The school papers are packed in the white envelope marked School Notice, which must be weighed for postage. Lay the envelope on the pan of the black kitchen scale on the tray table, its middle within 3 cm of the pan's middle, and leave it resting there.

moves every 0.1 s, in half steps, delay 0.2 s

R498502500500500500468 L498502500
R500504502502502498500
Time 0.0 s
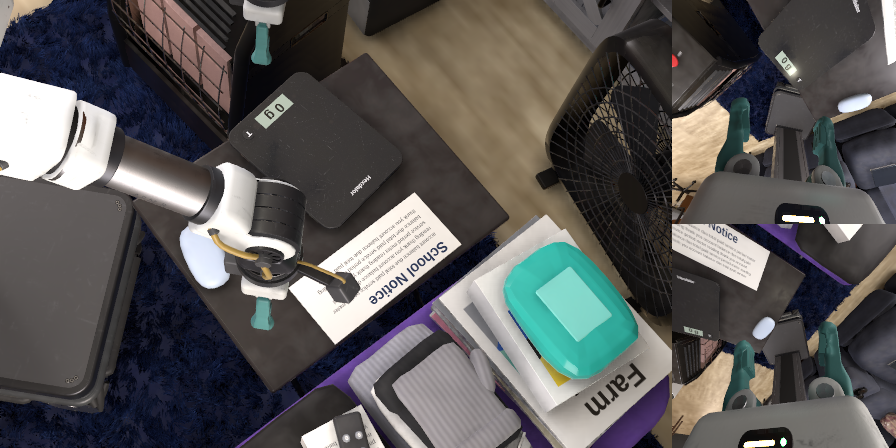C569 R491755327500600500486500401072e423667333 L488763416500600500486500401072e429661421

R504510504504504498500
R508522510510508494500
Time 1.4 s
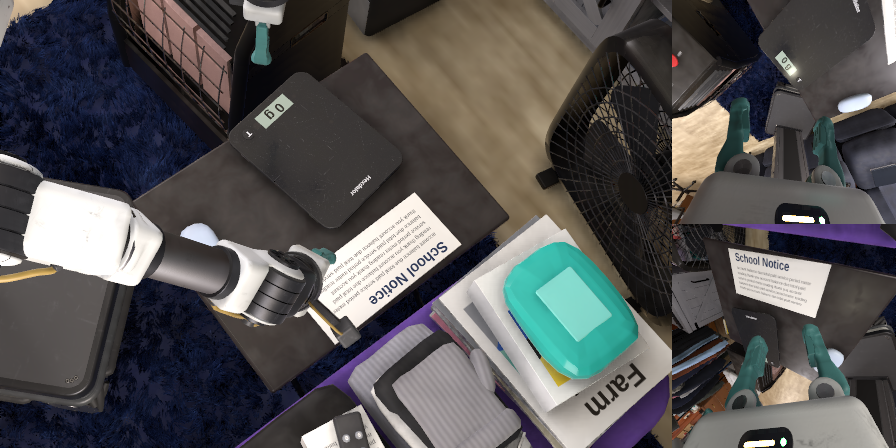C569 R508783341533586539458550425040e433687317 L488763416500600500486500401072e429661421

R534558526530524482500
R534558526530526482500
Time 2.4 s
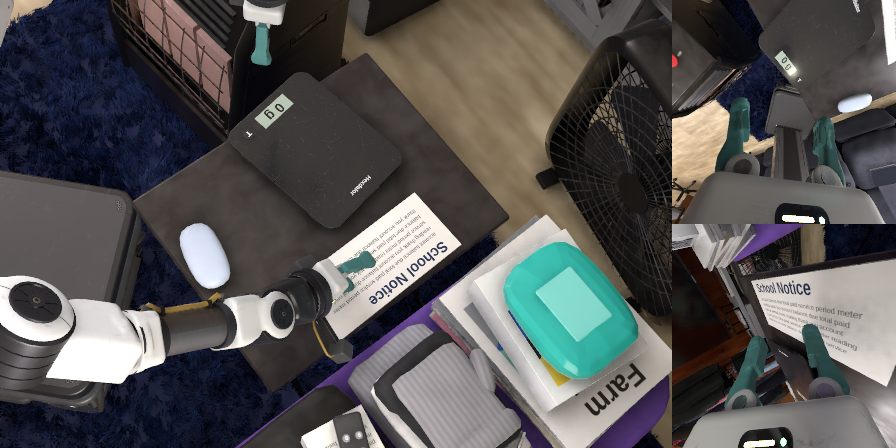C569 R522808351563558551455581464040e431731306 L488763416500600500486500401072e429661421

R502506502
hold
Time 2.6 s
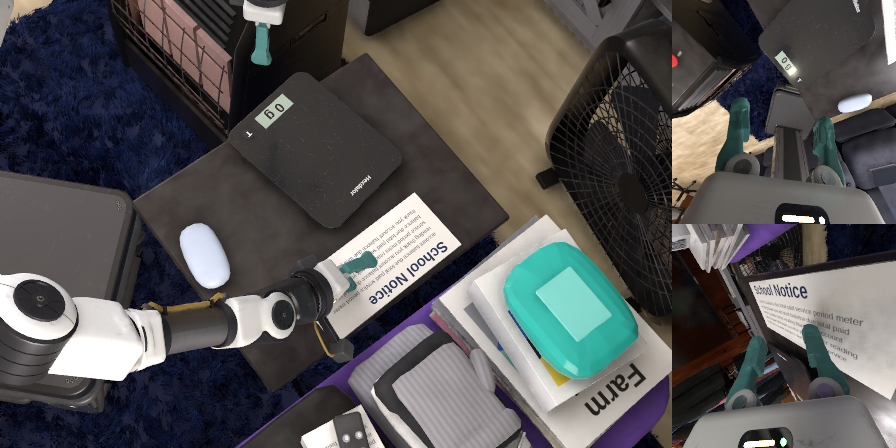C569 R523810351564557551455582464040e431733307 L488763416500600500486500401072e429661421

hold
R498502500
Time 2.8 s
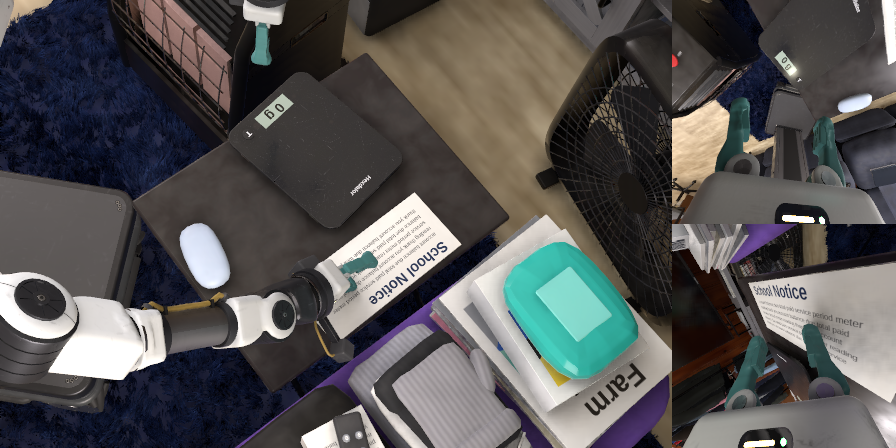C569 R523810352564557551455582464040e431733307 L488763416500600500486500401072e429661421

hold
hold
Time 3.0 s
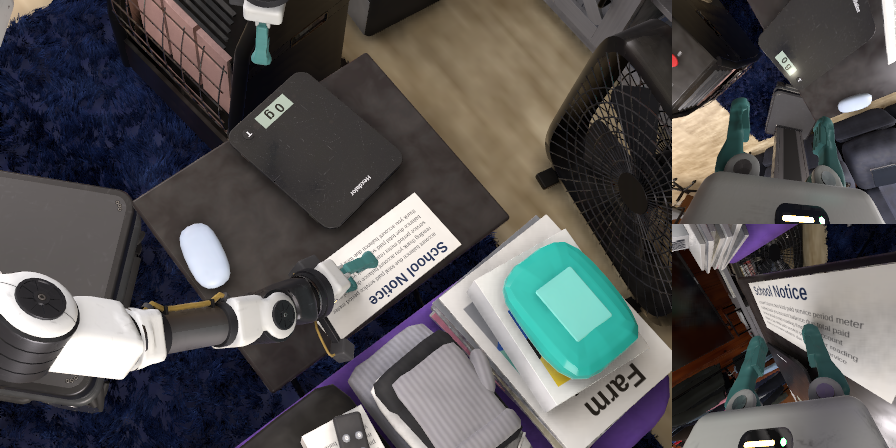C569 R523810352564557551455582464040e431733307 L488763416500600500486500401072e429661421

R500504500
R500508500
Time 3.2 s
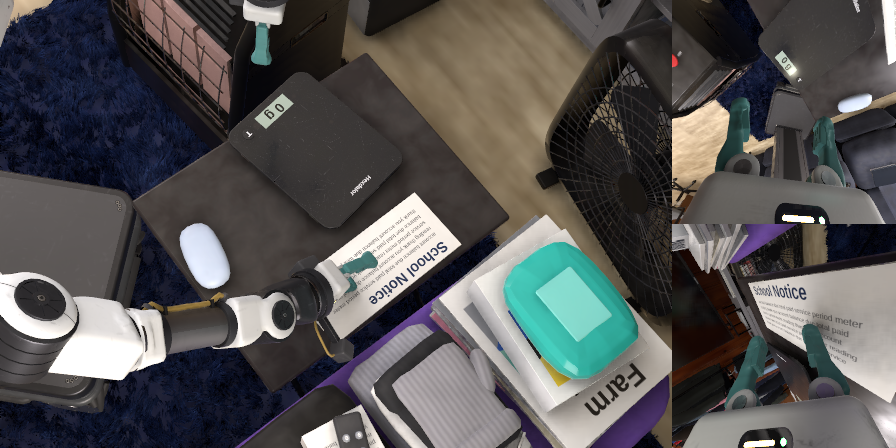C569 R523810352564557551455582464040e431733307 L488763416500600500486500401072e429661421

R500510502
R500508502
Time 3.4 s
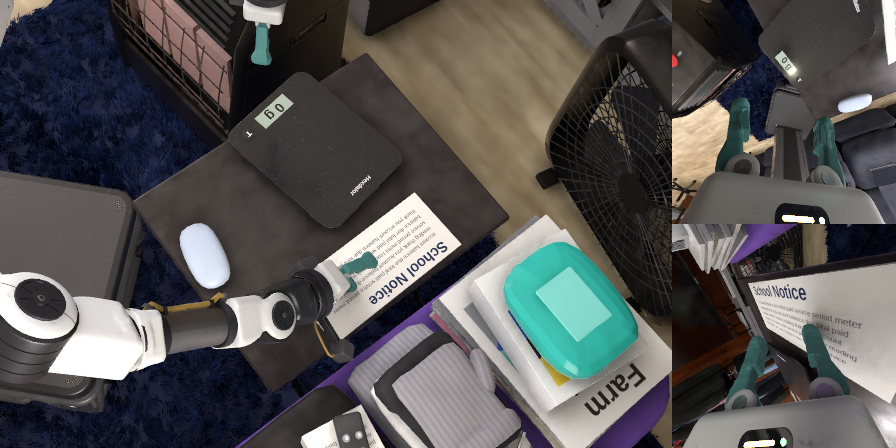C569 R523810351564557551455582464040e431734308 L488763416500600500486500401072e429661421

R500506500
R498508498
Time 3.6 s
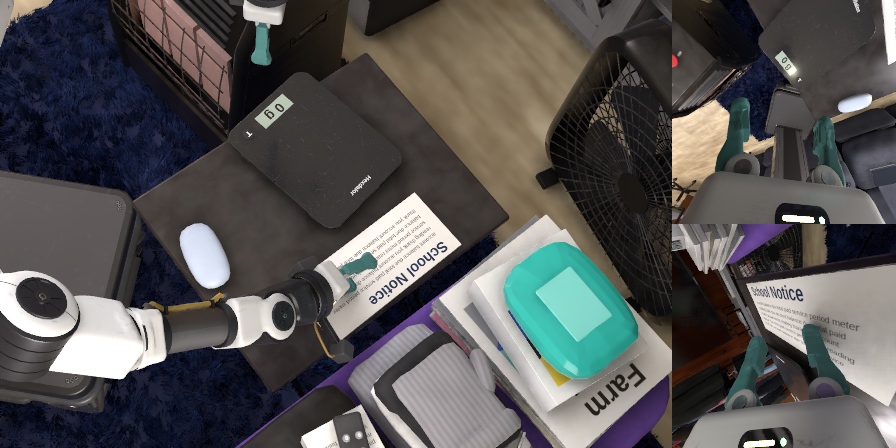C569 R523811352564557551455582464040e431734308 L488763416500600500486500401072e429661421

R494510496
R490510494
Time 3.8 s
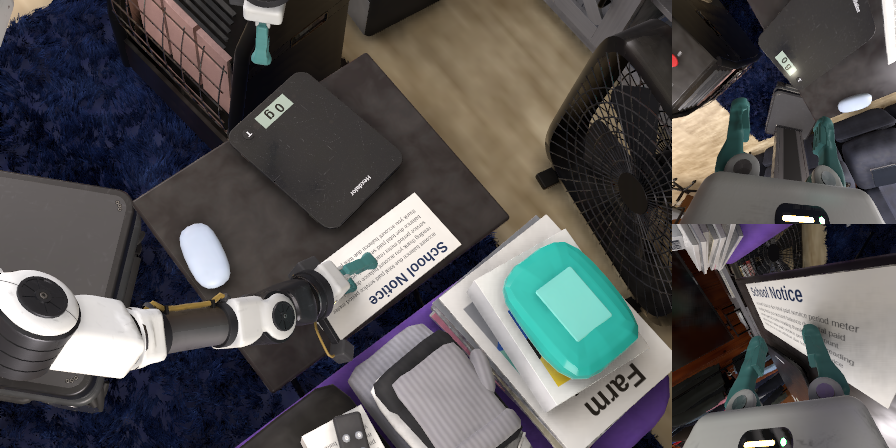C569 R523811352564557551455582464040e431735308 L488763416500600500486500401072e429661421

R482510488
R474510482
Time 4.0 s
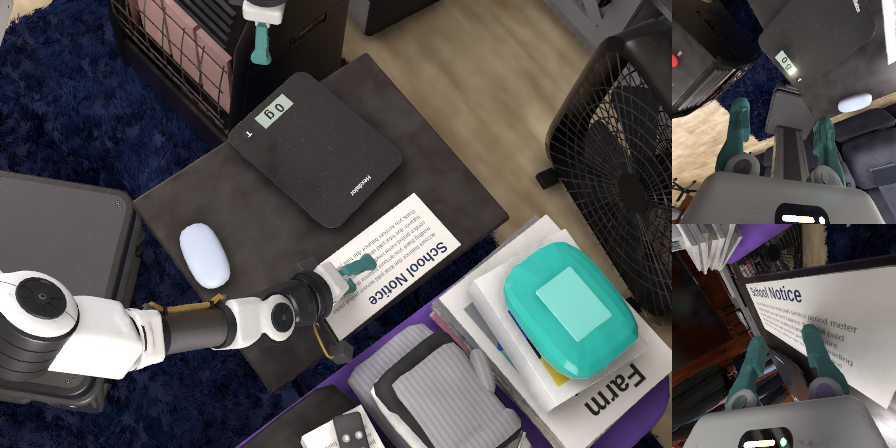C569 R522812351564557551455582464039e430735308 L487763416500600500486500401072e429661421

R462508472
R454508467
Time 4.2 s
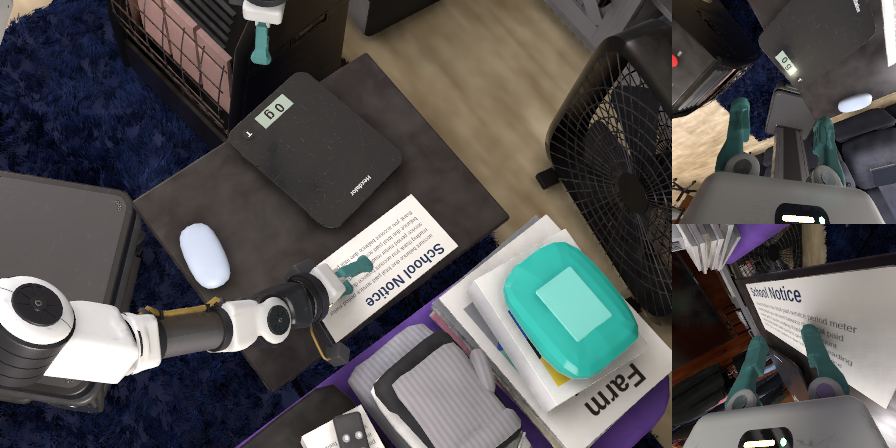C569 R520812350564557551455582465039e429735305 L488763416500600500486500401072e429661421

R444508461
R439508457
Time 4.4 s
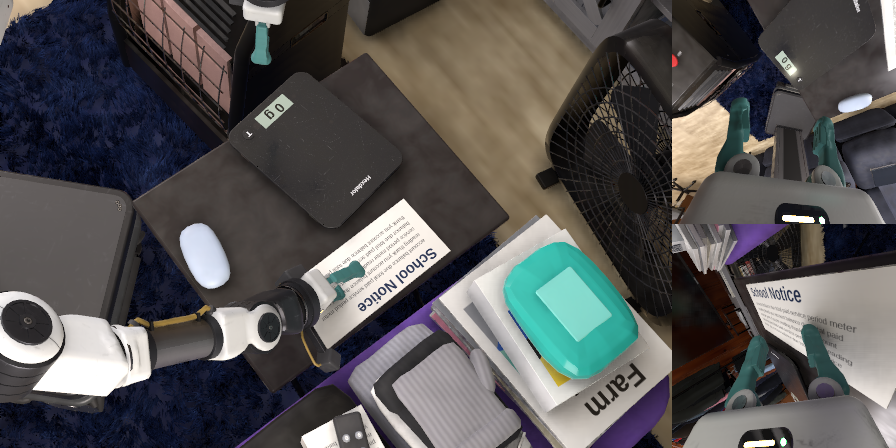C569 R516812347565557551455582465039e426735300 L488763416500600500486500401072e429661421

R437508457
R437508455
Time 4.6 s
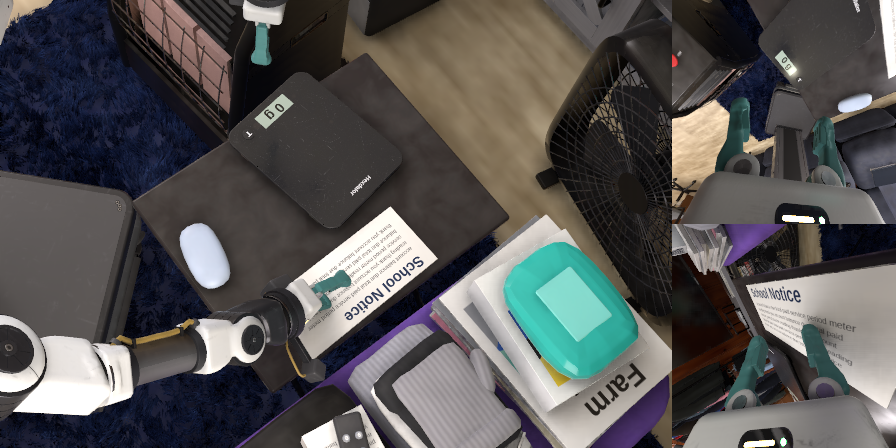C569 R512812344565557551455582465039e424735297 L488763416500600500486500401072e429661421

R437508455
R439508455
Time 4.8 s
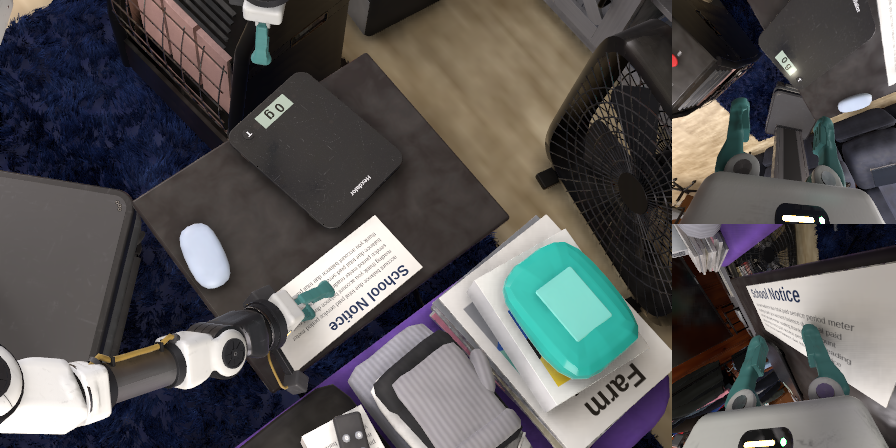C569 R505812339565557551455582465039e416735289 L488763416500600500486500401072e429661421

R441508459
R448508463
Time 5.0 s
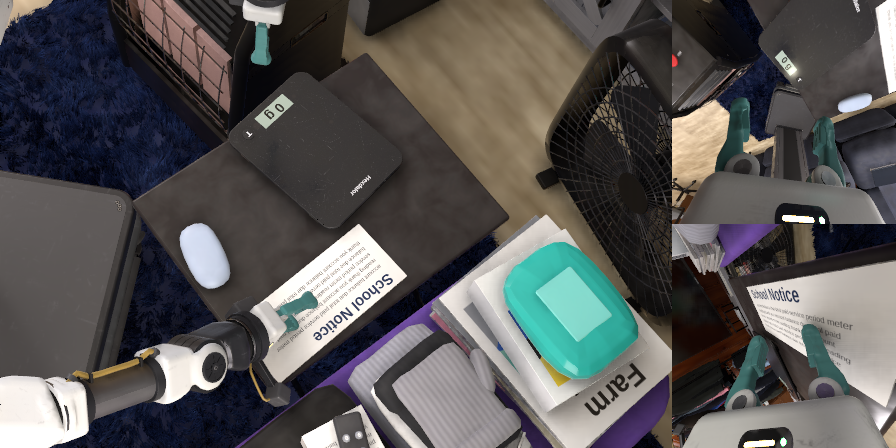C569 R500812335565557551455582465039e411734284 L488763416500600500486500401072e429661421

R456508471
R466508476
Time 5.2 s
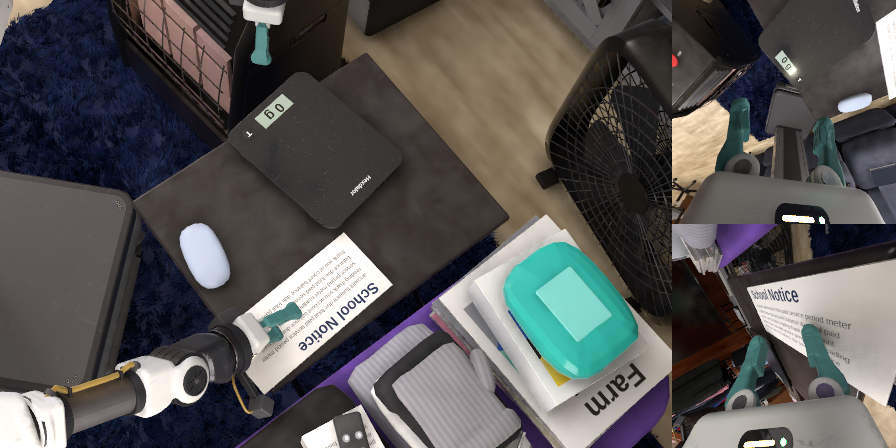C569 R495812332565557551455582465039e407734281 L488763416500600500486500401072e429661421

R476508484
R484508488
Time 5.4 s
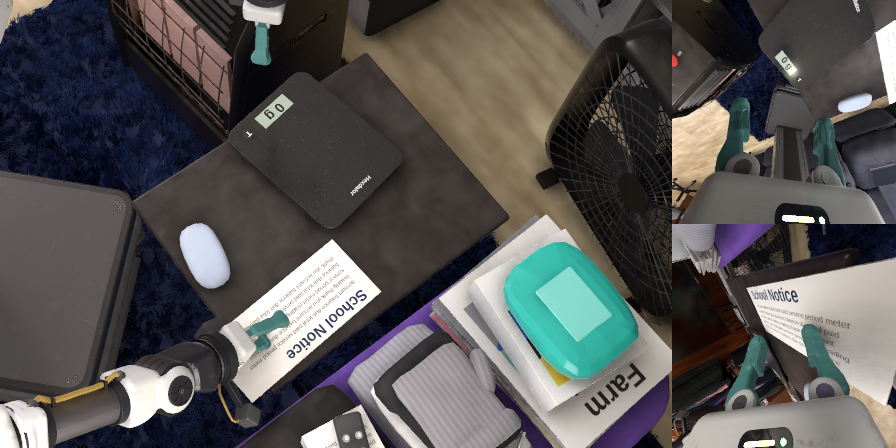C569 R492812329565557551456582465039e404733279 L488763416500600500486500401072e429661421

hold
hold
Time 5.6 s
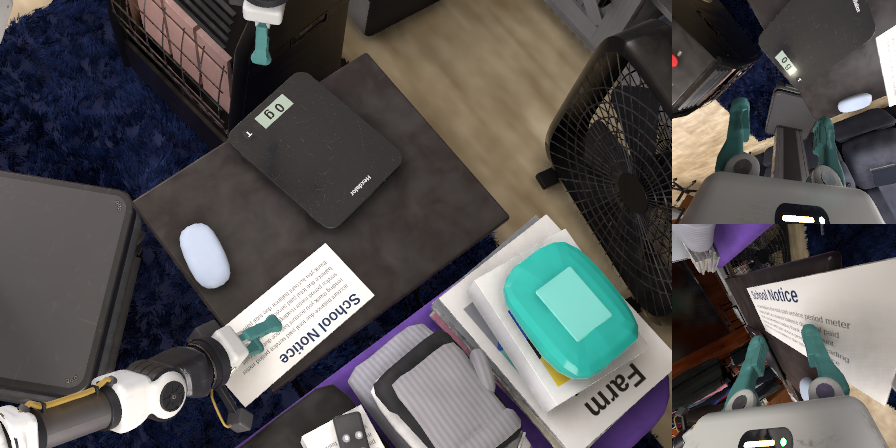C569 R490812328564557551456582465039e403733278 L488763416500600500486500401072e429661421

hold
R498502500500500500500
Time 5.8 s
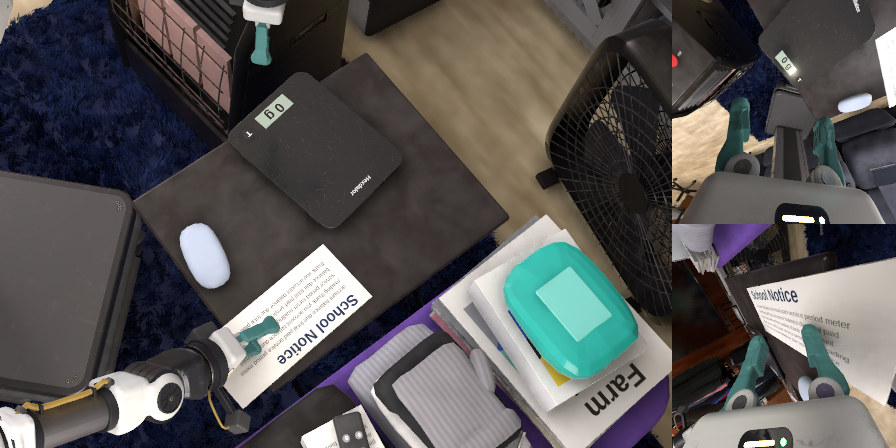C569 R490812328564557551456582465039e402733278 L488763416500600500486500401072e429661421

R498500498
R496498496
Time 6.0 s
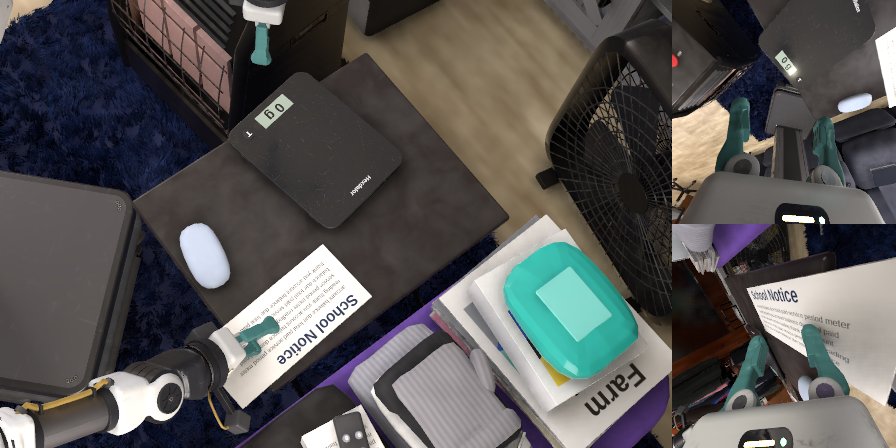C569 R490812328564557551455582465039e402733278 L488763416500600500486500401072e429661421

R484492484504500496500
R470486472508500490500
